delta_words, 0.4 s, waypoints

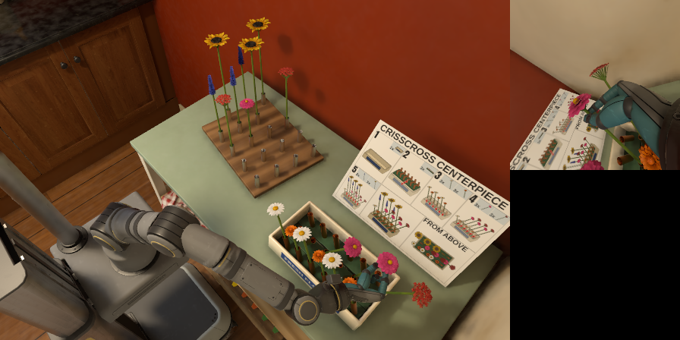R 289 786 287, 58 -1 81, 79 25 -56, 0, tips 13 31 105, 14 45 106, 6 36 58. Base. Camera 1017, -1 81 58, 100 1 0

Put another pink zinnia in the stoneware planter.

R left 1 down 34 away 1 tipaway 2 tipleft 2 open 1t501504499i501495498m500500500
